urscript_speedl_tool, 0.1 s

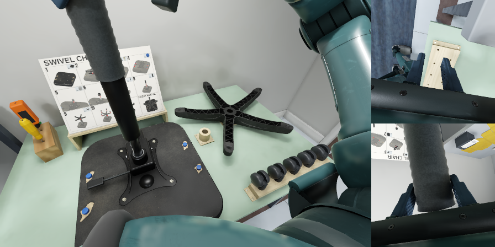R -160 19 303, -79 53 31, -35 2 -94, 59. L -501 430 -107, 0 100 0, -38 0 92, 30. Base. Head -22 44. Camera 590, 0 69 72, 100 0 0

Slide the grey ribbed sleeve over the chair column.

speedl(in_tool([0.166, -0.003, 0.108, 0.00, 0.00, 0.00]), a=5) # right
rq_move(124) # right
speedl(in_tool([0.000, 0.000, 0.000, 0.00, 0.00, 0.00]), a=5) # left
rq_move(186) # left
set_base([0.000, 0.000, 0.00])
set_head([0.00, 0.00])
